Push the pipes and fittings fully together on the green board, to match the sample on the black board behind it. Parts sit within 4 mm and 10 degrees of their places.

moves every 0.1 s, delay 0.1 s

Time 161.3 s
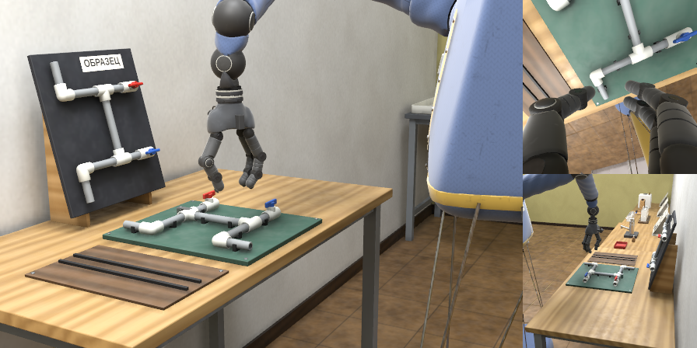C512 R485589644502600498585499553050t500463676i515535678m485536678e527454732

R497495507
hold
hold
hold
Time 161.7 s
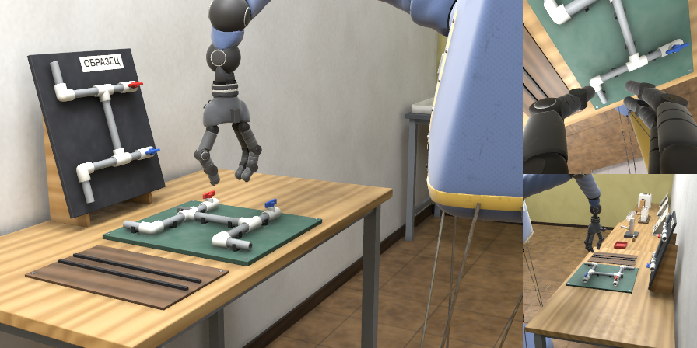C512 R483588647502600499585499553050t500463676i515535678m485536678e529453733

hold
R500499499
hold
hold
hold
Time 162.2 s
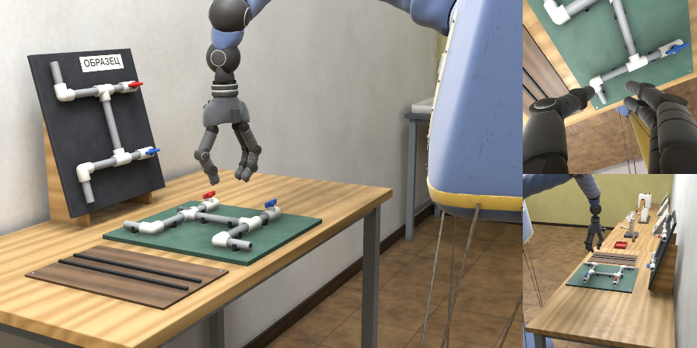C512 R483588647502600499585499553050t500463676i515535678m485536678e529453733

hold
hold
hold
hold
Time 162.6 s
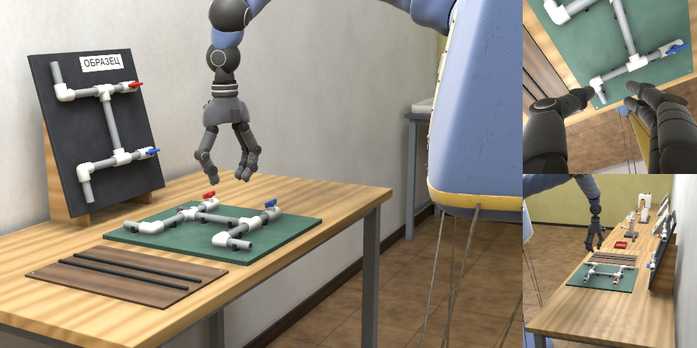C512 R483588647502600499585499553050t500463676i515535678m485536678e529453733

hold
hold
hold
hold
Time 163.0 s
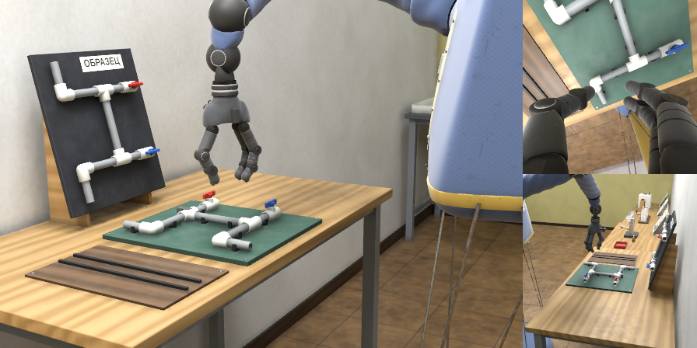C512 R483588647502600499585499553050t500463676i515535678m485536678e529453733

done
